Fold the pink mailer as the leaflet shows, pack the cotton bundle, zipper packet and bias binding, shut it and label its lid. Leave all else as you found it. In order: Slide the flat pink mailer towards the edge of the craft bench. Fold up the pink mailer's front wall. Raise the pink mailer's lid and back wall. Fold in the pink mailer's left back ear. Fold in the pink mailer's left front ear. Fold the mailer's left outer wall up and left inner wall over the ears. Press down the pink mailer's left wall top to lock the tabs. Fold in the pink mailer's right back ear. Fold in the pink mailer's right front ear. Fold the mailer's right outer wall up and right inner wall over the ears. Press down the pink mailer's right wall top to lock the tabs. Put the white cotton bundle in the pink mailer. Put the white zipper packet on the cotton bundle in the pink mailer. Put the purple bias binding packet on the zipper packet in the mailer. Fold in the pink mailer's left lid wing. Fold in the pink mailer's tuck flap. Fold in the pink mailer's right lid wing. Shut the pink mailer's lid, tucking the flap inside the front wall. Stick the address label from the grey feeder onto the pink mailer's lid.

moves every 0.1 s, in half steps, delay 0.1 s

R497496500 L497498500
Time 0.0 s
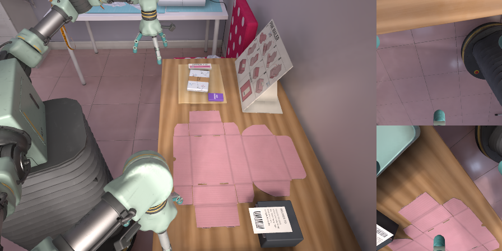C548 R485646302500600500460500592142t500418647i571541647m429541647e434589252 L464638486500600500540500408142t500582647i571459647m429459647e394587496

hold
R497498497
R497498495501502498500
R498498490501506498500
R498498487503508497500
R499500483503510497500
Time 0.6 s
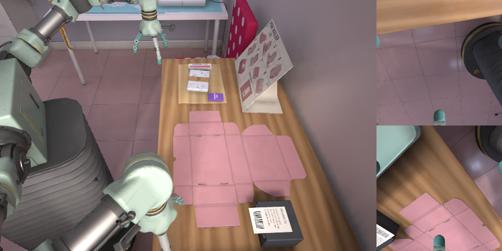C548 R485646301500600501461499592142t500418647i571541647m429541647e434590251 L464638486500600500540500408142t500582647i571459647m429459647e394587496

R498502480503510497500
R498502477505512497500e488518487
R499504476505512497500
R499506476505514497500
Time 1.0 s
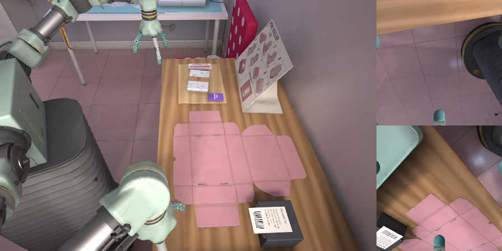C548 R485647298502600503468498595142t500418647i571541647m429541647e431594248 L464638486500600500540500408142t500582647i571459647m429459647e394587495

R500510479505514497500
R501512483508516496500
R503516487510514498500
R505518491510514498500
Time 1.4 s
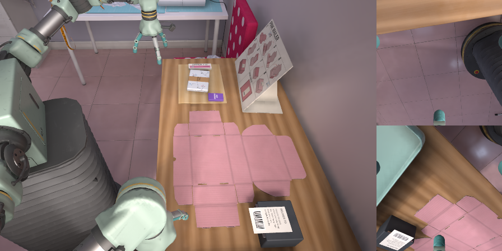C548 R486649294505600507476494597142t500418647i571541647m429541647e429601245 L464638486500600500540500408142t500582647i571459647m429459647e394587496

R507520495510512498500e507552495
R509520502510512498500e510554498
R511520512510510498500e520558501
R514518520507510498500
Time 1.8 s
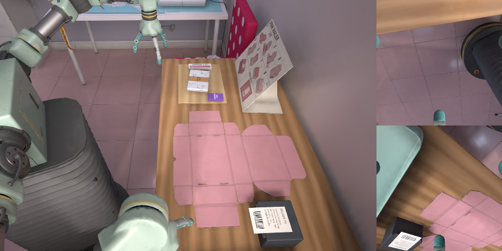C548 R488653293507599514484487598142t500418647i571541647m429541647e429610244 L464638486500600500540500408142t500582647i571459647m429459647e394587496

R520514530508508496500e535562514
R522514537508504496500e539554519 Le505500497
R524510546508500496500e545542525
R527504554507494495500e553544534
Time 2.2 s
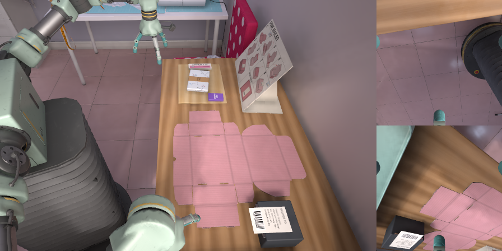C548 R492656298509598519489482598142t500418647i571541647m429541647e434620246 L464638486500600500540500408142t500582647i571459647m429459647e394586496

R530498564505488494500e560534540
R530496573502476491500e563524546
R530494583501464490500e567514551
R528490591499450489500e570508559
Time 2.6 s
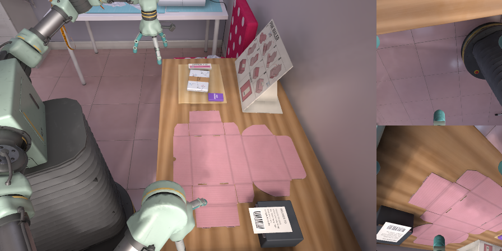C548 R498657309511597523482479596142t500418647i571541647m429541647e443627252 L464639486500600500540500408142t500582647i571459647m429459647e394587495

R526488596496438486500e572502566
R524486599493428484500e568488565
R520484598493422481500e564478567
R515480597490418481500e560470569
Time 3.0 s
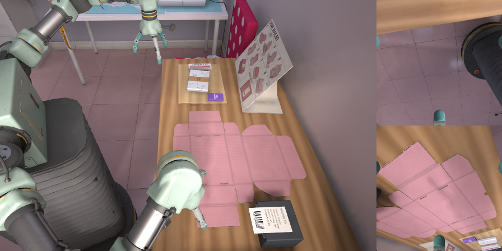C548 R504656327509597524446484583142t500418647i571541647m429541647e456627263 L464638486500600500540500408142t500582647i571459647m429459647e394586495

R512476591488418480500e555460568
R511474583486420480500e548454567 Le505500497
R511472574486424480500e539450562
R508470565483430480500e533448560
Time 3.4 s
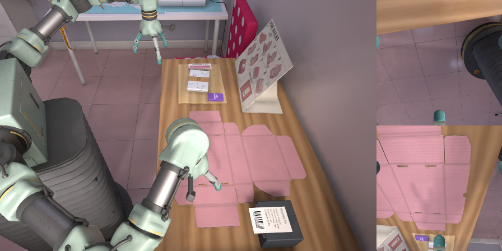C548 R507653344509597522411498545142t500418647i571541647m429541647e466620275 L464639486500600500540500408142t500582647i571459647m429459647e394586496

R508470556483438480500e527452554
R505470546483444483500e521452549
R506470539484450484500e517454545
R504474532485456487500e510454537
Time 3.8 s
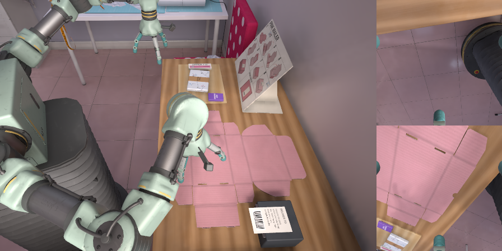C548 R509648354513598515401512504142t500418647i571541647m429541647e471610285 L464638486500600500540500408142t500582647i571459647m429459647e394586495

R505476525486464488500
R504478519488470490500
R501482514491478492500
R499486510494484495500
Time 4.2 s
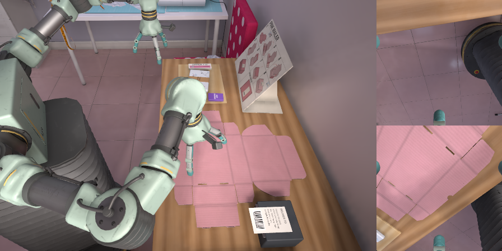C548 R510643360517598510404519477142t500418647i571541647m429541647e472602291 L464638486500600500540500408142t500582647i571459647m429459647e394586495

R499490504495490496500
hold
hold
hold
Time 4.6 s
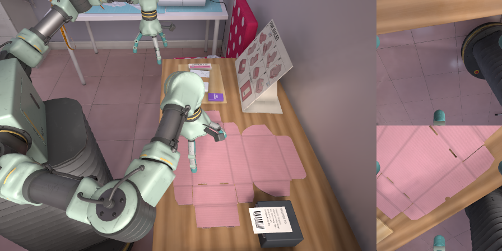C548 R511642361519598508407520469142t500418647i571541647m429541647e473600293 L464638486500600500540500408142t500582647i571459647m429459647e394586495

hold
hold
R496496499
hold
hold
R497496500
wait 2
R497492500t500507500i494496500m506496500 L497494500t500492500i493504500m507504500
R497490500t500512500i490494500m510494500 L497490500t500488500i489506500m511506500
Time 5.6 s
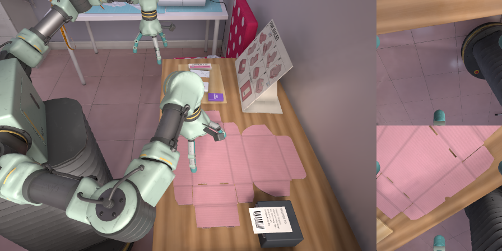C548 R510642361519598508407521469142t500418647i571541647m429541647e473600293 L464638486500600500540500408142t500582647i571459647m429459647e394586495

R497490500t500511500i490494500m510494500 Lt500489500i490506500m510506500
Rt500509499i491495499m509495499 Lt500491500i491505500m509505500
Rt500506500i491495500m509495500 Lt500494500i490506500m510506500
Rt500505500i490495500m510495500 Lt500495500i490506500m510506500
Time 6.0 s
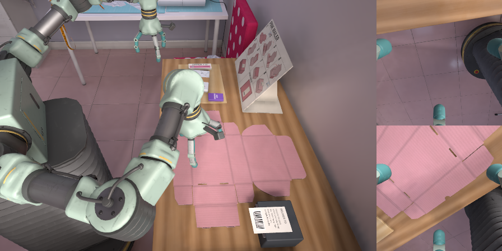C548 R510641361519598508407521469119t500432647i558533647m442533647e472600293 L464637486500600500540500408119t500568647i558466647m442466647e394585495

Rt500506500i490494500m510494500 Lt500495500i491505500m509505500
Rt500507500i490494500m510494500 Lt500493500i490506500m510506500
Rt500508500i490494500m510494500 Lt500492500i490506500m510506500
Rt500508500i490494500m510494500 L496496499t500492500i490506500m510506500
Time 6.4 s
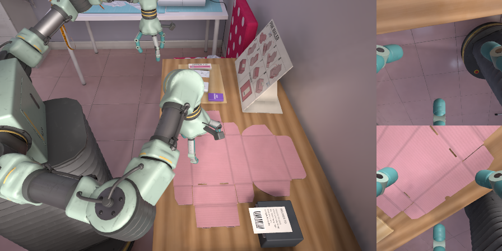C548 R510641361519598508407521469096t500439647i547527647m453527647e472600293 L464637486500600500540500408096t500561647i547473647m453473647e394585495

Rt500508500i490494500m510494500 L494496498t500492500i490506500m510506500
Rt500508500i490494500m510494500 Lt500492500i490506500m510506500
Rt500509500i489494500m511494500 L496496499t500492500i489506500m511506500
Rt500510500i495497500m505497500 Lt500491500i495503500m505503500
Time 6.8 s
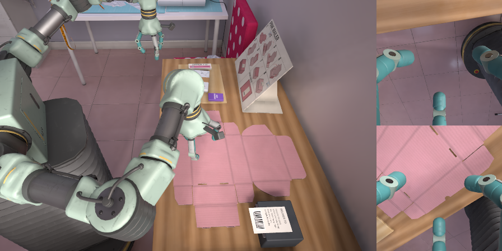C548 R510641361519598508407521469072t500449647i535520647m465520647e472600293 L464637486500600500540500408072t500551647i535480647m465480647e394585495

Rt500512500i495497500m505497500 Lt500489500i495503500m505503500
Rt500512500 Lt500488500
Rt500504499i493496498m507496498 Lt500499499i497502499m503502499
Rt500514496i479488492m521488492 Lt500490497i485508495m515508495
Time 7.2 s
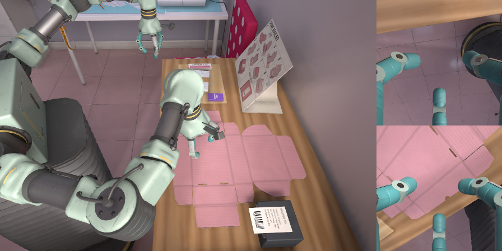C548 R510641361519598508407521469054t500463647i529517647m471517647e472600293 L464637486500600500540500408054t500538647i529483647m471483647e394585495

Rt500504499i495497499m505497499 Lt500497499i497502499m503502499 B499501496
Rt500514497i487493495m513493495 Lt500485497i486508495m514508495 B497504484
Rt500497502i512507504m488507504 Lt500499501i507496502m493496502 B495507467
B493511451
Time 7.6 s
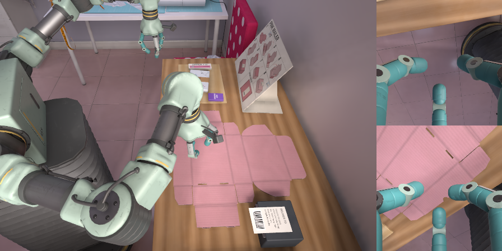C548 R509641357519598507406520472028t500473644i517510643m483510643e470600291 L466637483500600500537500407034t500530645i519489644m481489644e395585495

Ri512507504m488507504 B491514439
Lt500502501 B490515433
B490515433
B490514438
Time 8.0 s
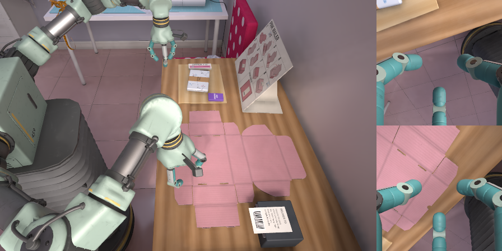C548 R498640334520598504403521489049t500467646i528516647m472516647e450599277 L479637466500600500520500402049t500533646i528484646m472484646e410585491

B492512447
B494509462
B497505480
hold
